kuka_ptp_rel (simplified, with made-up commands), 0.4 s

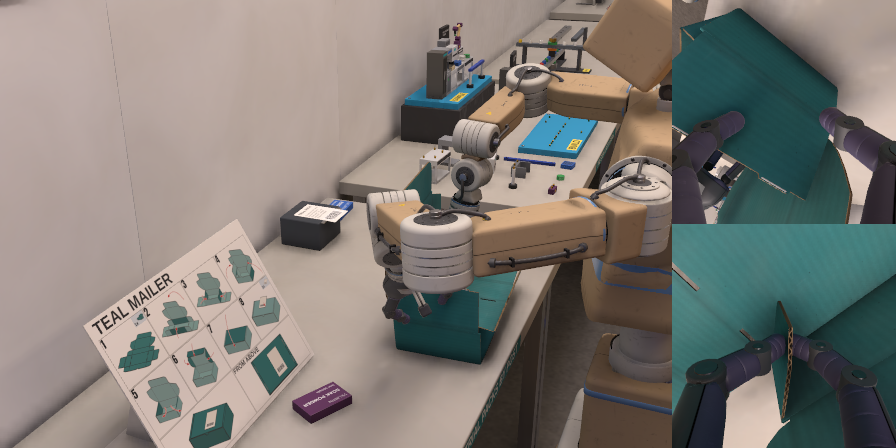R joints 94 11 -107 94 -66 -6 117, 413 -94 860, 15 10 -98, 56 81 17, 0, tips 0 -5 144, 0 8 146. L joints 92 50 -99 109 -51 15 16, 376 162 929, -1 -57 -82, 73 55 -40, 57, tips 0 35 146, 0 -38 146. Torso joints 500. Base. Camera -67 1374 1662, 41 -82 -40, -90 -44 -3

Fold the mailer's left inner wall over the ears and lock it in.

L: PTP_REL {A1 -4.74, A2 -2.78, A3 1.16, A4 -1.99, A5 0.80, A6 -3.72, A7 15.30}
L: GRIP(53.3)
L: SET_index({index_x 0.0, index_y 1.5, index_z 0.2})
